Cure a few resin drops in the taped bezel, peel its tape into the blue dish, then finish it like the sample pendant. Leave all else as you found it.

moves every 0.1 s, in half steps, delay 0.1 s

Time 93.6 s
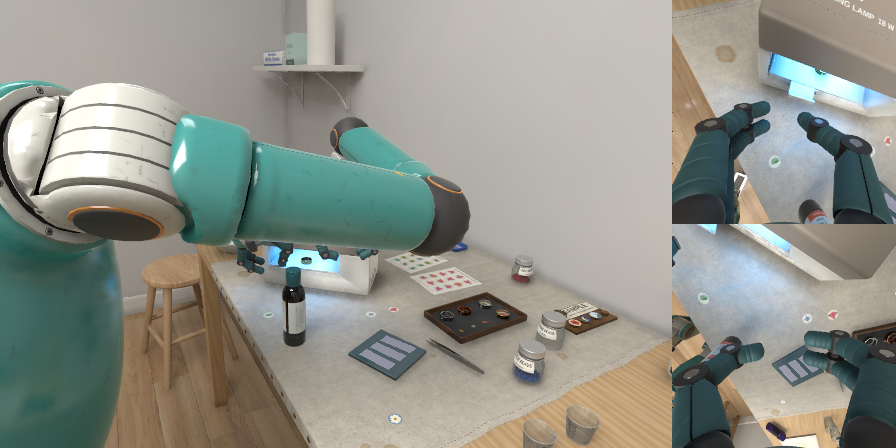C520 R507586440500600500596500528039t500471630i512527631m488527631e528541370 L466596456519583553598481496029t500524646i512477647m488477647e385536449

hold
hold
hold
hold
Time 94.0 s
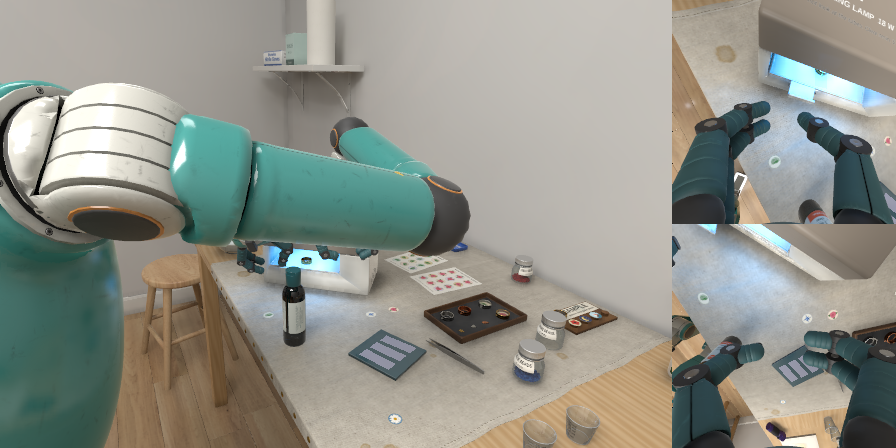C520 R507586440500600500596500528039t500471630i512527631m488527631e528541370 L466596456519583553598481496029t500524646i512477647m488477647e385536449

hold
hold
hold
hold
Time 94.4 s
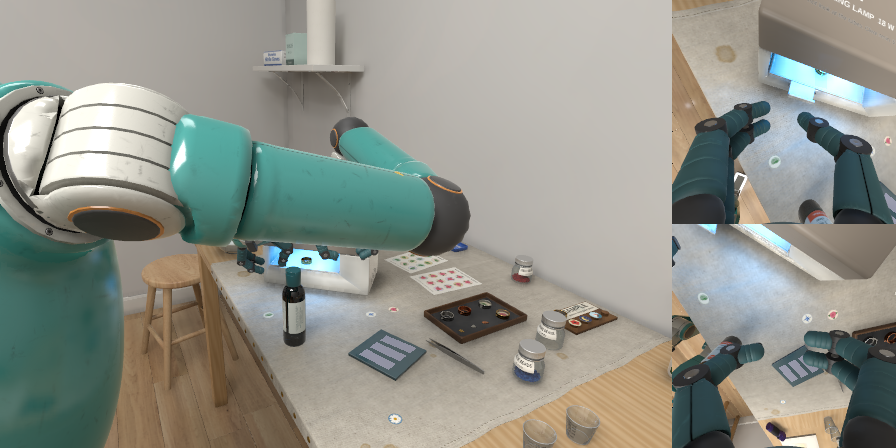C520 R507586440500600500596500528039t500471630i512527631m488527631e528541370 L466596456519583553598481496029t500524646i512477647m488477647e385536449

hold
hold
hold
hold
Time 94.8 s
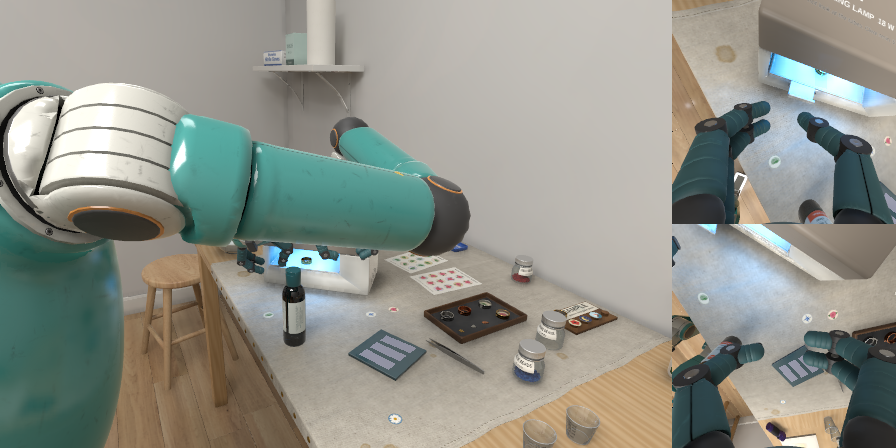C520 R507586440500600500596500528039t500471630i512527631m488527631e528541370 L466596456519583553598481496029t500524646i512477647m488477647e385536449

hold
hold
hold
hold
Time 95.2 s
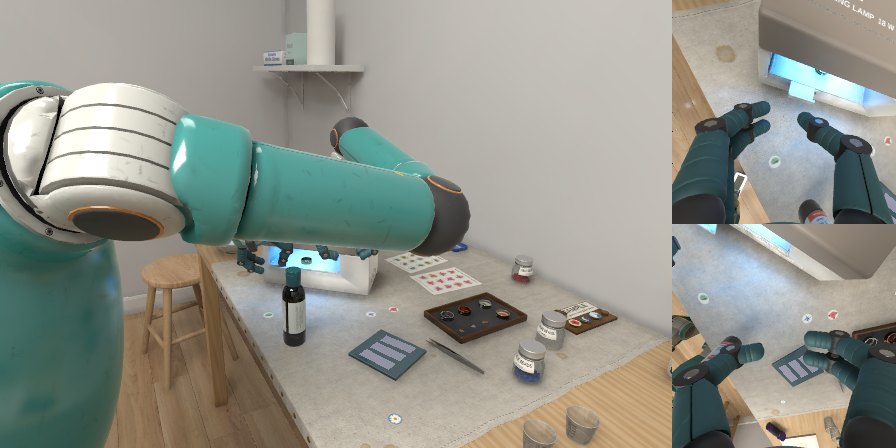C520 R507586440500600500596500528039t500471630i512527631m488527631e528541370 L466596456519583553598481496029t500524646i512477647m488477647e385536449

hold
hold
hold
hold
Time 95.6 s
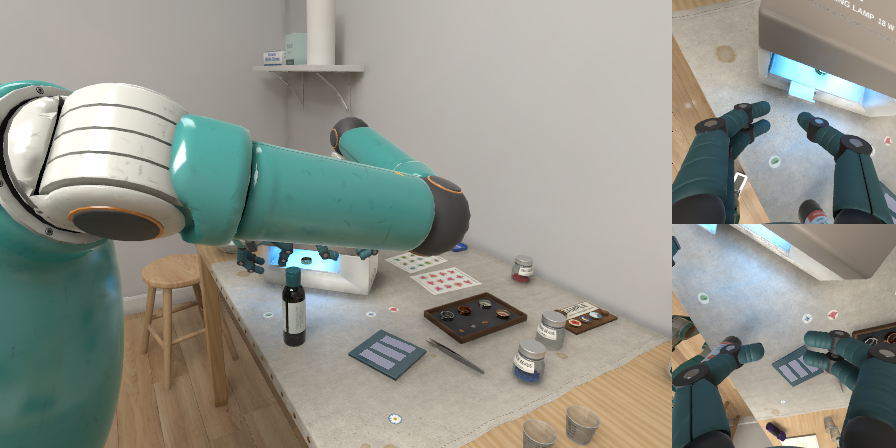C520 R507586440500600500596500528039t500471630i512527631m488527631e528541370 L466596456519583553598481496029t500524646i512477647m488477647e385536449

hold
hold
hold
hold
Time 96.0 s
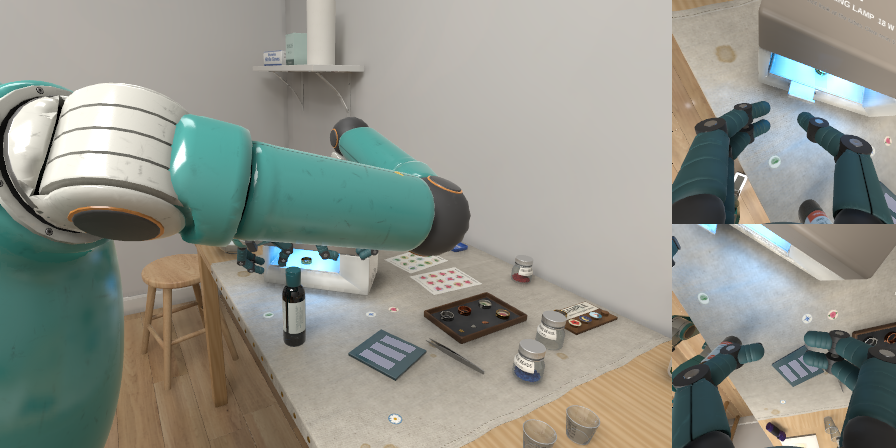C520 R507586440500600500596500528039t500471630i512527631m488527631e528541370 L466596456519583553598481496029t500524646i512477647m488477647e385536449

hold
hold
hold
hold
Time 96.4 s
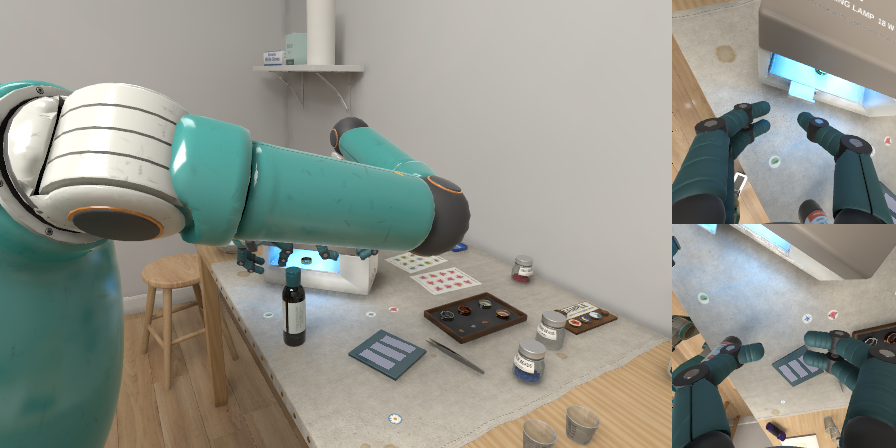C520 R507586440500600500596500528039t500471630i512527631m488527631e528541370 L466596456519583553598481496029t500524646i512477647m488477647e385536449

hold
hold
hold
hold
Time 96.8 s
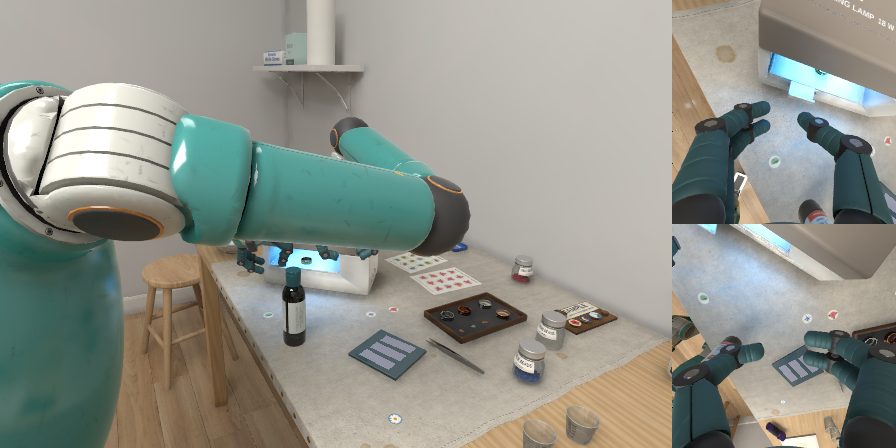C520 R507586440500600500596500528039t500471630i512527631m488527631e528541370 L466596456519583553598481496029t500524646i512477647m488477647e385536449

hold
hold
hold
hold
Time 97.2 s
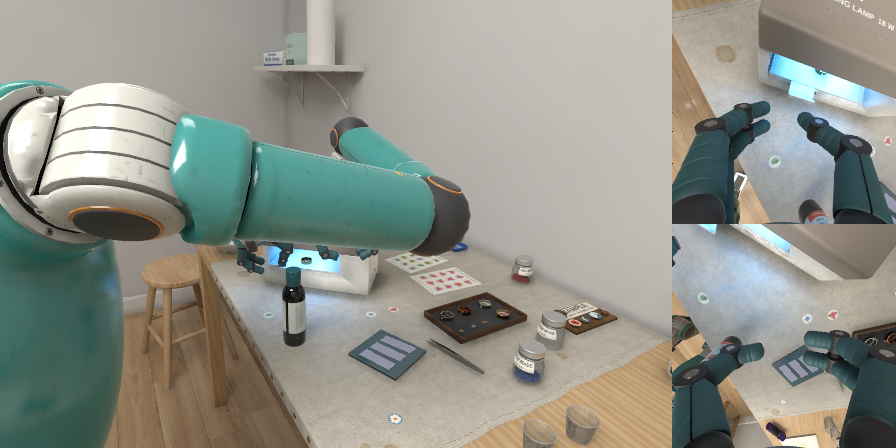C520 R507586440500600500596500528039t500471630i512527631m488527631e528541370 L466596456519583553598481496029t500524646i512477647m488477647e385536449

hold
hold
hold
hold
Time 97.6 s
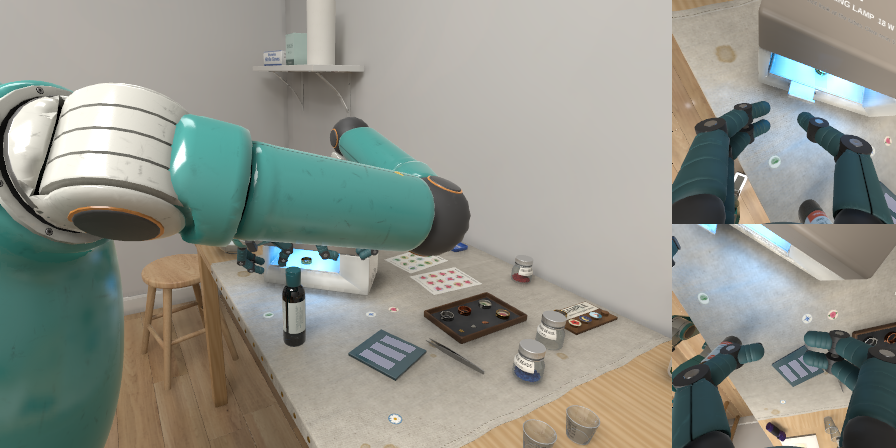C520 R507586440500600500596500528039t500471630i512527631m488527631e528541370 L466596456519583553598481496029t500524646i512477647m488477647e385536449

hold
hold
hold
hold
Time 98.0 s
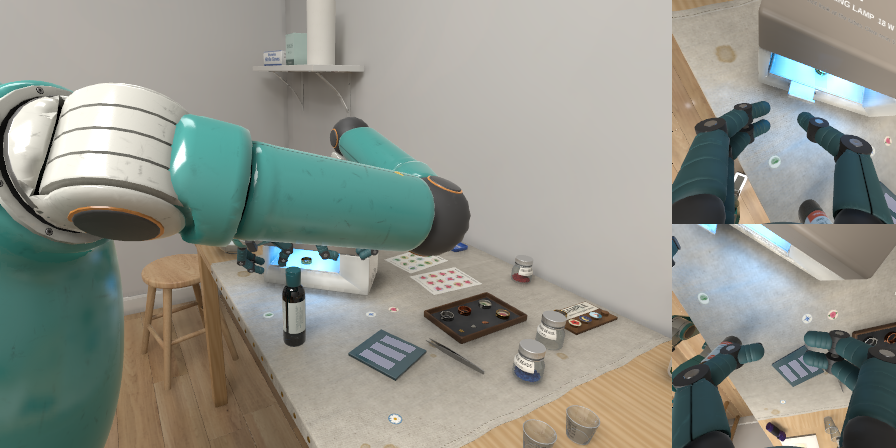C520 R507586440500600500596500528039t500471630i512527631m488527631e528541370 L466596456519583553598481496029t500524646i512477647m488477647e385536449

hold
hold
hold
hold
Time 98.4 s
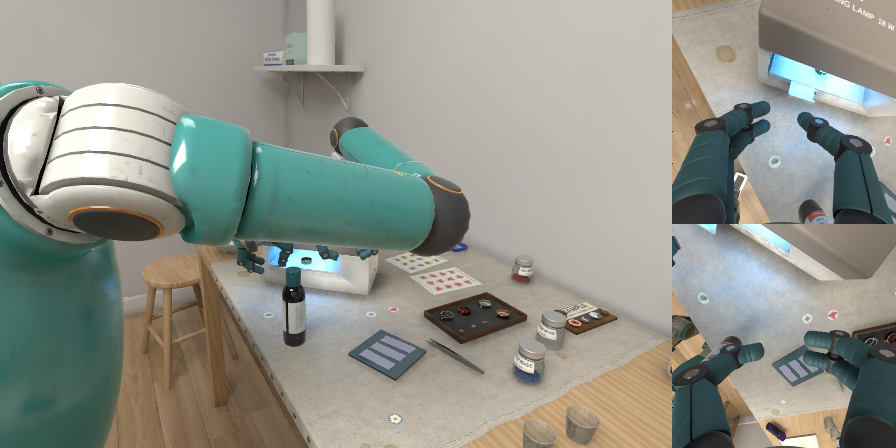C520 R507586440500600500596500528039t500471630i512527631m488527631e528541370 L466596456519583553598481496029t500524646i512477647m488477647e385536449

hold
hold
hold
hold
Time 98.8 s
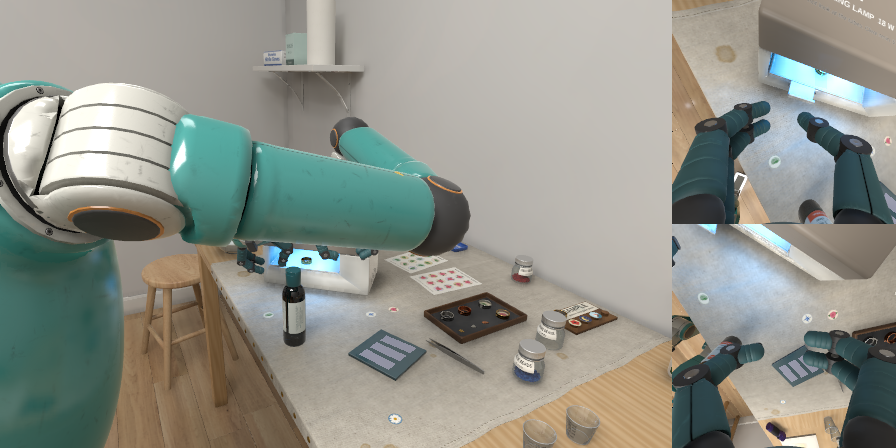C520 R507586440500600500596500528039t500471630i512527631m488527631e528541370 L466596456519583553598481496029t500524646i512477647m488477647e385536449

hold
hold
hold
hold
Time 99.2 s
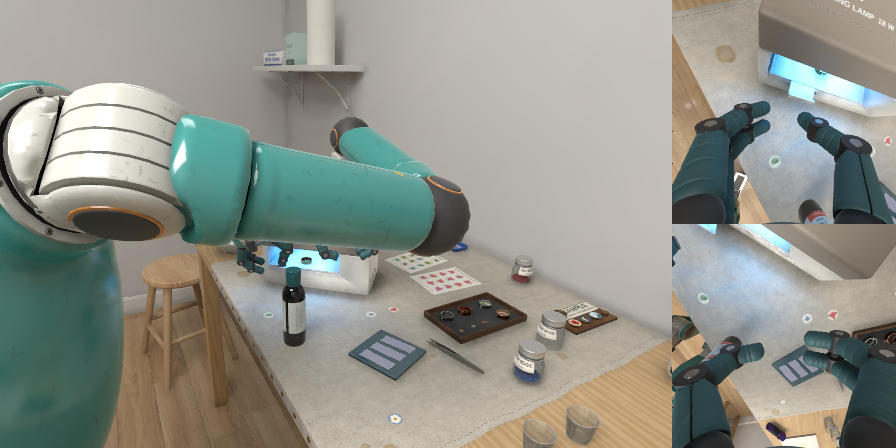C520 R507586440500600500596500528039t500471630i512527631m488527631e528541370 L466596456519583553598481496029t500524646i512477647m488477647e385536449

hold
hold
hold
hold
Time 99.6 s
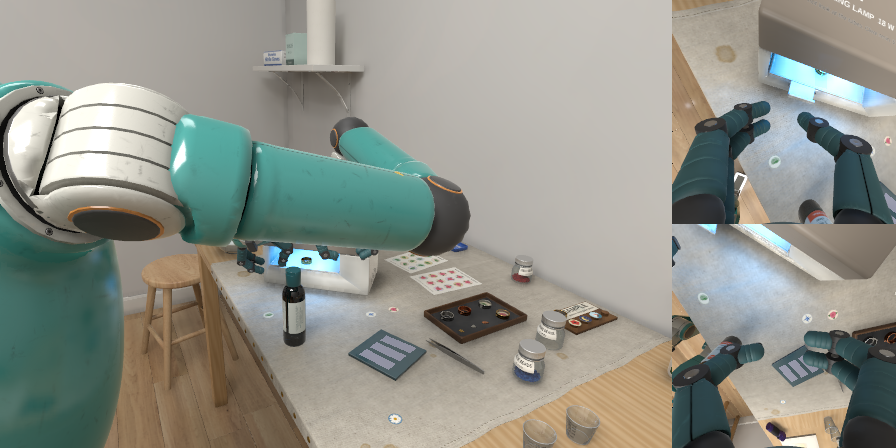C520 R507586440500600500596500528039t500471630i512527631m488527631e528541370 L466596456519583553598481496029t500524646i512477647m488477647e385536449

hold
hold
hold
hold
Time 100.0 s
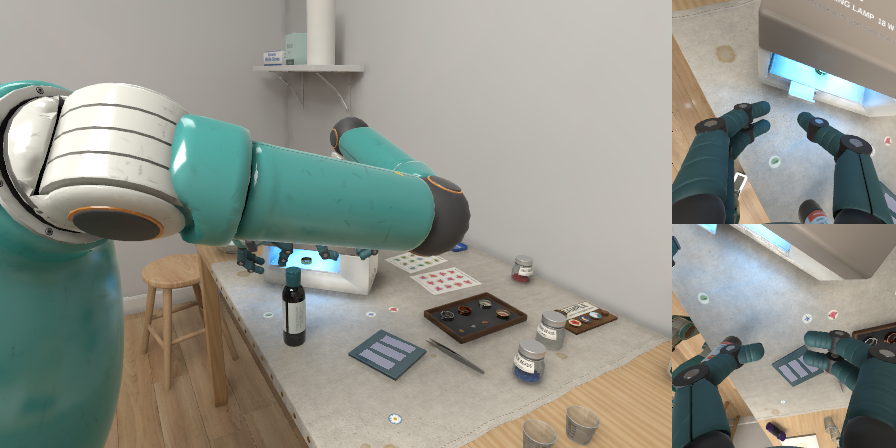C520 R507586440500600500596500528039t500471630i512527631m488527631e528541370 L466596456519583553598481496029t500524646i512477647m488477647e385536449

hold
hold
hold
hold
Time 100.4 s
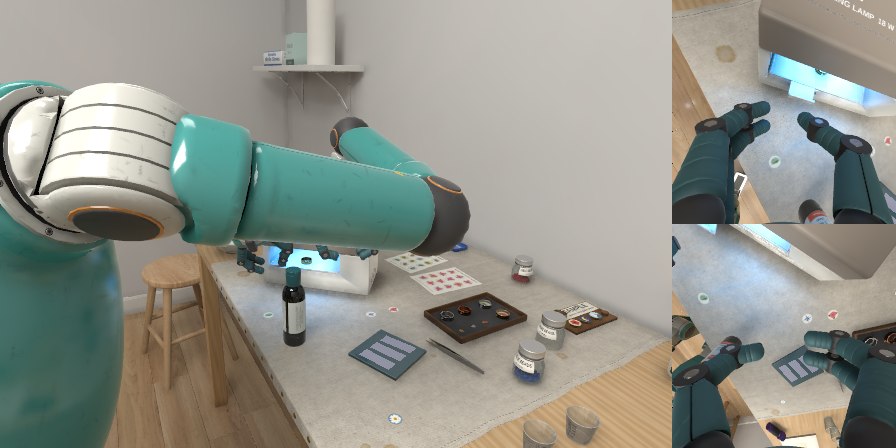C520 R507586440500600500596500528039t500471630i512527631m488527631e528541370 L466596456519583553598481496029t500524646i512477647m488477647e385536449

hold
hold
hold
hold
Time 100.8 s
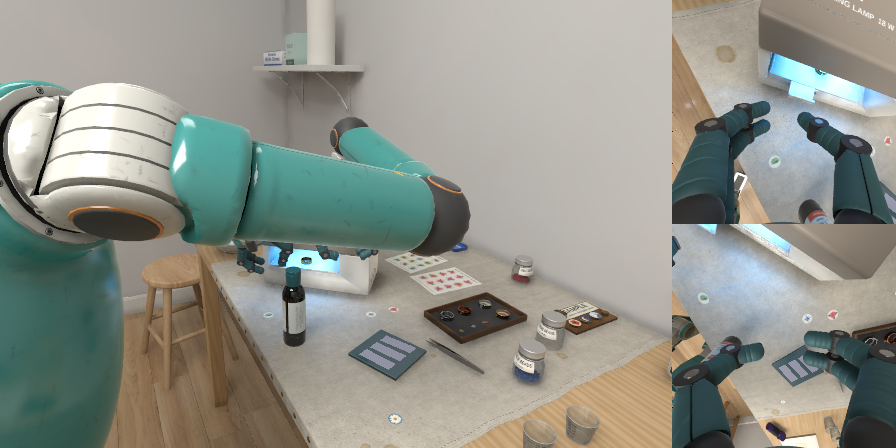C520 R507586440500600500596500528039t500471630i512527631m488527631e528541370 L466596456519583553598481496029t500524646i512477647m488477647e385536449

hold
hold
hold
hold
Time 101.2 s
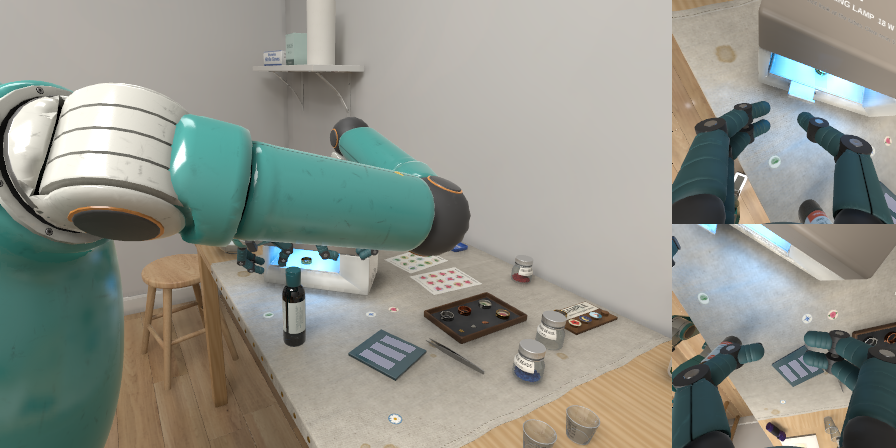C520 R507586440500600500596500528039t500471630i512527631m488527631e528541370 L466596456519583553598481496029t500524646i512477647m488477647e385536449

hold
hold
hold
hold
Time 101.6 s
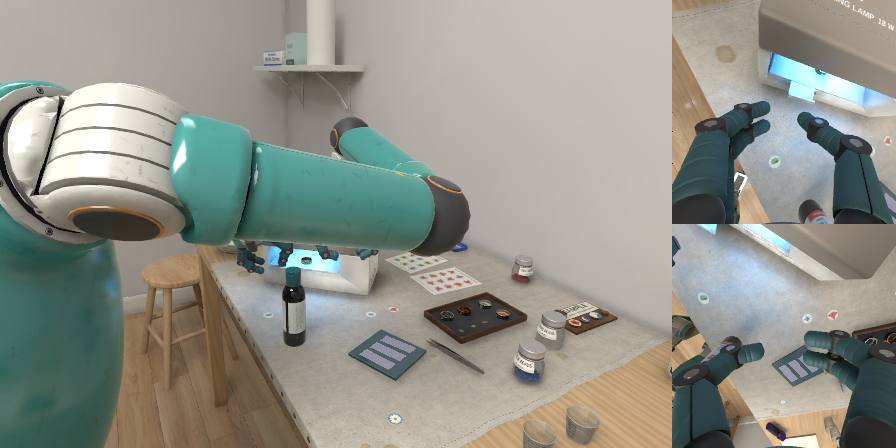C520 R507586440500600500596500528039t500471630i512527631m488527631e528541370 L466596456519583553598481496029t500524646i512477647m488477647e385536449

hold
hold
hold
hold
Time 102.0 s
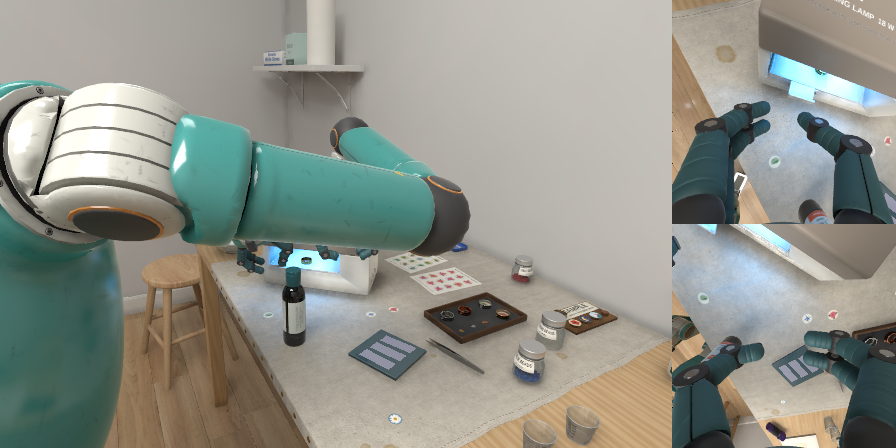C520 R507586440500600500596500528039t500471630i512527631m488527631e528541370 L466596456519583553598481496029t500524646i512477647m488477647e385536449

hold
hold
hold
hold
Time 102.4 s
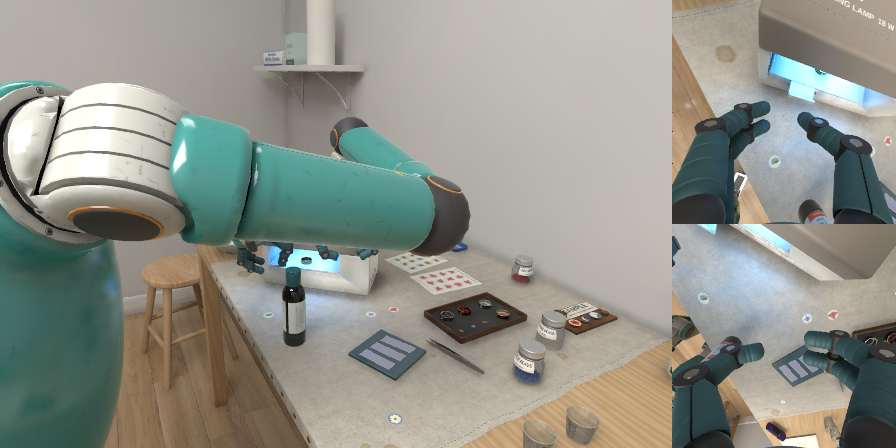C520 R507586440500600500596500528039t500471630i512527631m488527631e528541370 L466596456519583553598481496029t500524646i512477647m488477647e385536449

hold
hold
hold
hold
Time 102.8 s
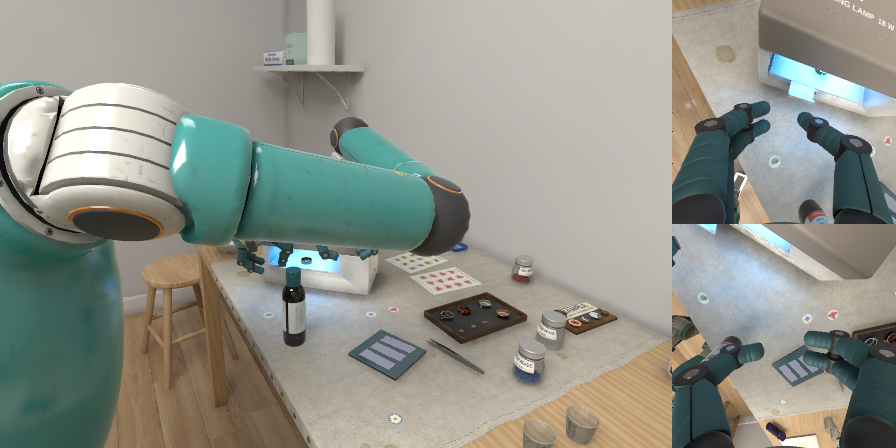C520 R507586440500600500596500528039t500471630i512527631m488527631e528541370 L466596456519583553598481496029t500524646i512477647m488477647e385536449

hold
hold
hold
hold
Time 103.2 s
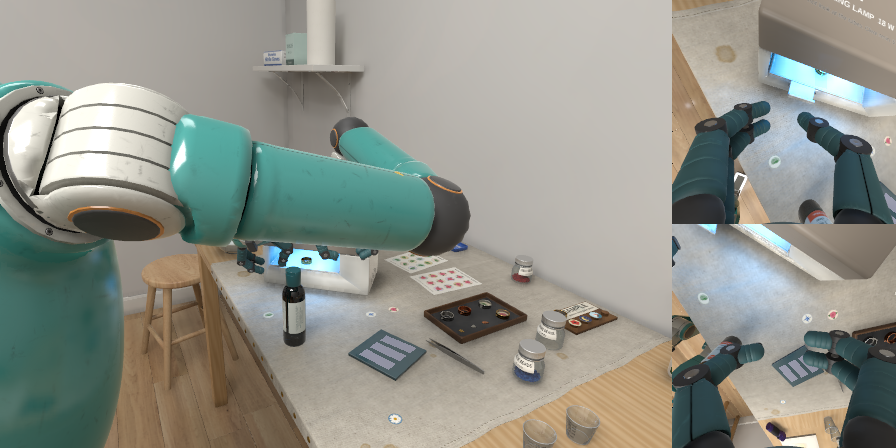C520 R507586440500600500596500528039t500471630i512527631m488527631e528541370 L466596456519583553598481496029t500524646i512477647m488477647e385536449

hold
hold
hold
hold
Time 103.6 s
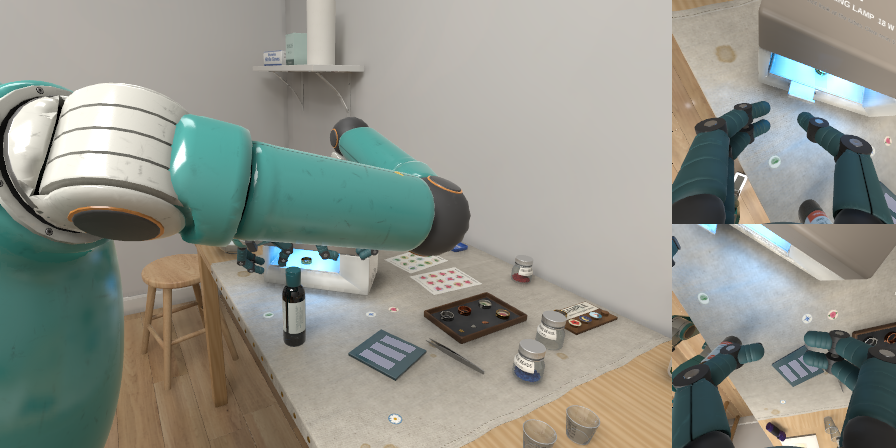C520 R507586440500600500596500528039t500471630i512527631m488527631e528541370 L466596456519583553598481496029t500524646i512477647m488477647e385536449

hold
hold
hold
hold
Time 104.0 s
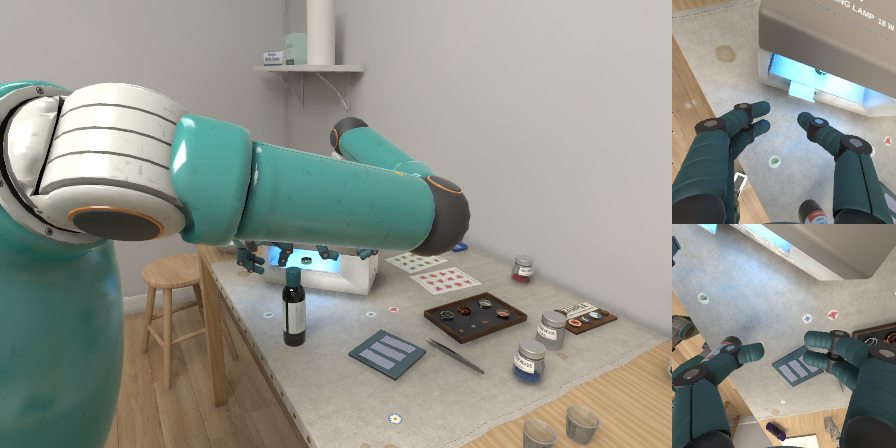C520 R507586440500600500596500528039t500471630i512527631m488527631e528541370 L466596456519583553598481496029t500524646i512477647m488477647e385536449

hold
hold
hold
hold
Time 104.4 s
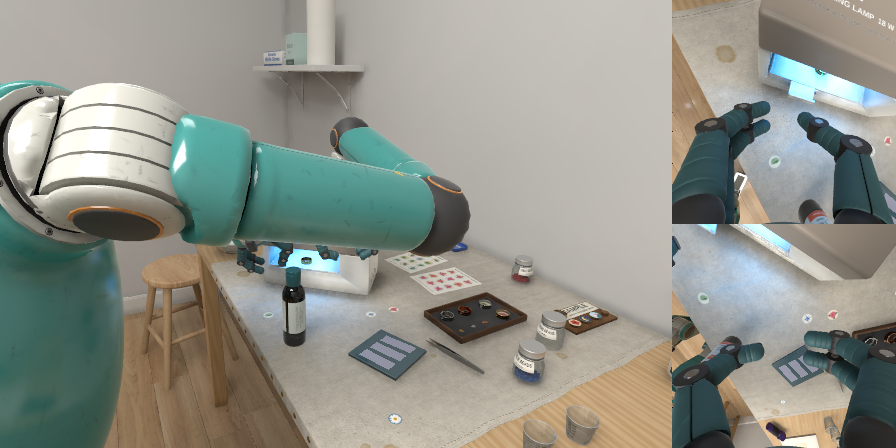C520 R507586440500600500596500528039t500471630i512527631m488527631e528541370 L466596456519583553598481496029t500524646i512477647m488477647e385536449

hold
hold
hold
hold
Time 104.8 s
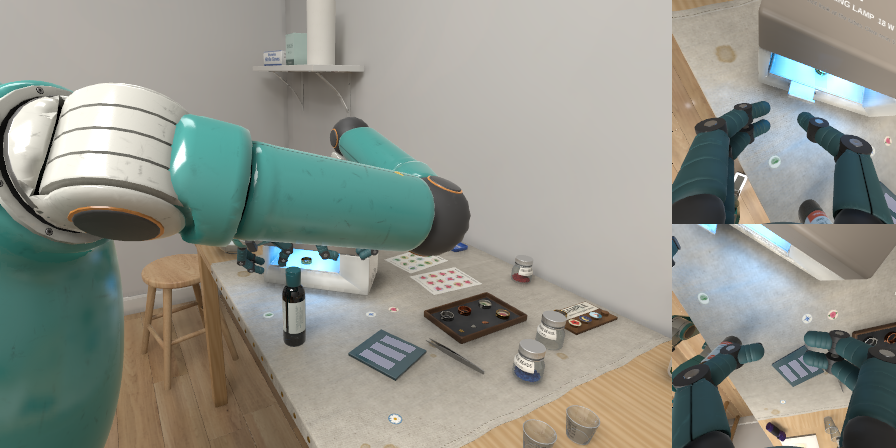C520 R507586440500600500596500528039t500471630i512527631m488527631e528541370 L466596456519583553598481496029t500524646i512477647m488477647e385536449

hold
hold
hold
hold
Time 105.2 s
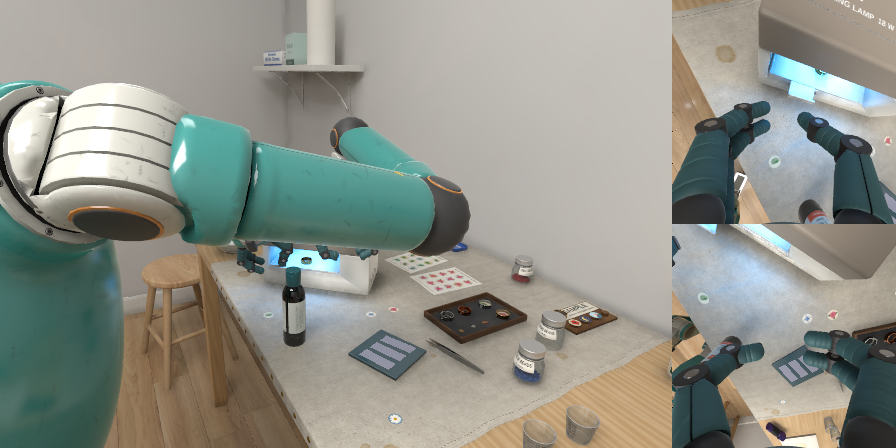C520 R507586440500600500596500528039t500471630i512527631m488527631e528541370 L466596456519583553598481496029t500524646i512477647m488477647e385536449

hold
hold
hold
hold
